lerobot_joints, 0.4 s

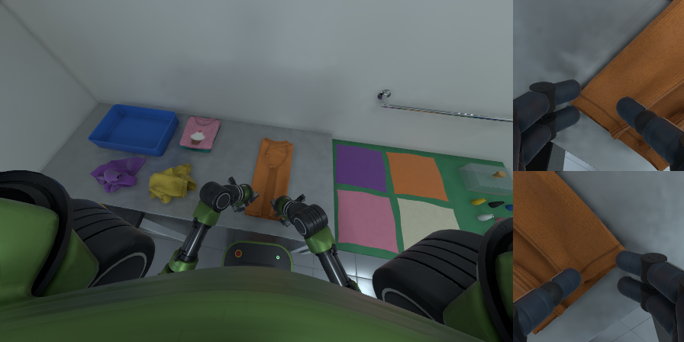R joints -31 -33 141 10 -62 167, 288 -73 56, 7 7 -99, -73 -68 -10, 27, tips 0 -23 145, 12 22 147, -12 22 147. L joints -22 -26 138 24 -73 147, 319 69 61, 6 -8 -100, 55 -83 10, 28, tips 0 23 146, 12 -22 146, -12 -22 146. Torso joints 598. Base. Head 5 62. Camera 94 6 784, 47 4 -88, 9 -100 0
{"right_j1.pos": -31.0, "right_j2.pos": -33.4, "right_j3.pos": 140.5, "right_j4.pos": 9.7, "right_j5.pos": -62.2, "right_j6.pos": 167.0, "right_grip.pos": 22, "right_thumb_x.pos": 0.0, "right_thumb_y.pos": -22.6, "right_thumb_z.pos": 145.3, "right_index_x.pos": 11.5, "right_index_y.pos": 21.8, "right_index_z.pos": 146.6, "right_middle_x.pos": -11.5, "right_middle_y.pos": 22.1, "right_middle_z.pos": 146.9, "left_j1.pos": -22.3, "left_j2.pos": -26.1, "left_j3.pos": 137.5, "left_j4.pos": 24.5, "left_j5.pos": -72.7, "left_j6.pos": 146.9, "left_grip.pos": 22, "left_thumb_x.pos": 0.0, "left_thumb_y.pos": 22.9, "left_thumb_z.pos": 145.6, "left_index_x.pos": 11.5, "left_index_y.pos": -22.0, "left_index_z.pos": 146.4, "left_middle_x.pos": -11.5, "left_middle_y.pos": -21.7, "left_middle_z.pos": 146.5, "t1.pos": 597.6, "forward.pos": 0.0, "left.pos": 0.0, "turn_left.pos": 0.0, "pan.pos": 5.1, "tilt.pos": 62.0}

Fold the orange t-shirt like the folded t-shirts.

{"right_j1.pos": -31.0, "right_j2.pos": -33.5, "right_j3.pos": 140.6, "right_j4.pos": 9.7, "right_j5.pos": -62.1, "right_j6.pos": 167.0, "right_grip.pos": 22, "right_thumb_x.pos": 0.0, "right_thumb_y.pos": -22.9, "right_thumb_z.pos": 145.3, "right_index_x.pos": 11.5, "right_index_y.pos": 22.1, "right_index_z.pos": 146.7, "right_middle_x.pos": -11.5, "right_middle_y.pos": 22.5, "right_middle_z.pos": 147.0, "left_j1.pos": -27.8, "left_j2.pos": -29.5, "left_j3.pos": 138.8, "left_j4.pos": 19.5, "left_j5.pos": -67.2, "left_j6.pos": 154.0, "left_grip.pos": 22, "left_thumb_x.pos": 0.0, "left_thumb_y.pos": 22.7, "left_thumb_z.pos": 145.1, "left_index_x.pos": 11.5, "left_index_y.pos": -22.3, "left_index_z.pos": 146.5, "left_middle_x.pos": -11.5, "left_middle_y.pos": -22.1, "left_middle_z.pos": 146.6, "t1.pos": 597.6, "forward.pos": 0.1, "left.pos": 0.0, "turn_left.pos": 0.0, "pan.pos": 5.1, "tilt.pos": 62.0}
